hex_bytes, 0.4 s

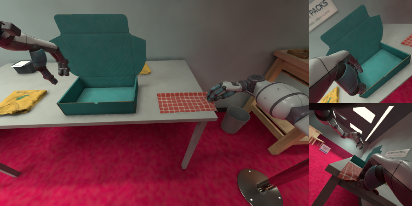R 346 475 559, -66 75 -3, -75 -66 -4, 0, tips 18 50 153, 25 67 155, 6 69 154. L -383 242 432, 0 100 1, -10 1 -100, 39, tips 21 -28 154, 30 -88 155, 6 -88 154. Base. Head -5 42. Camera 489, 0 67 74, 100 0 0

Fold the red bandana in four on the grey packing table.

80695C6F495E8057FFFFF800800800800800800800800800800800800800800800ABA800800800800800800800800800800800800800800
